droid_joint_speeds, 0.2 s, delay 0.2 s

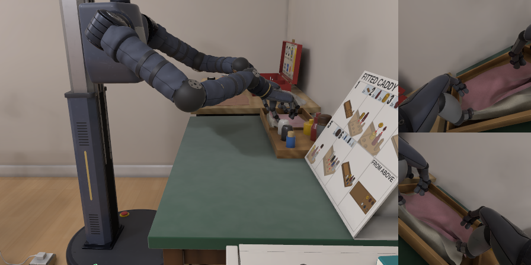R joints 53 21 -68 86 19 -54 56, 647 -1 807, 23 17 -96, 94 23 26, 35, tips 15 22 124, 24 72 125, 7 72 125, -10 41 66, -22 39 59. L joints 52 38 -66 99 18 -70 76, 624 164 811, 19 -8 -98, -96 -21 -17, 35, tips 15 -22 124, 23 -72 125, 7 -72 125, -10 -41 66, -21 -39 59. Torso joints 638. Base. Camera 453 -1313 1150, -10 95 -29, 100 9 -3

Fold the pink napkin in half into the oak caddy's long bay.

[-0.01, 0.02, 0.03, 0.14, 0.10, -0.24, 0.05, 0.65, 0.000, 0.000, 0.000, 0.000, 0.000, 0.000, 0.000, 0.000, 0.000, 0.000, 0.000, 0.000, 0.000, 0.000, 0.000, 0.06, 0.03, 0.05, 0.06, 0.11, -0.06, -0.06, 0.64, 0.000, 0.000, 0.000, 0.000, 0.000, 0.000, 0.000, 0.000, 0.000, 0.000, 0.000, 0.000, 0.000, 0.000, 0.000, 0.000, 0.000, 0.000, 0.00]
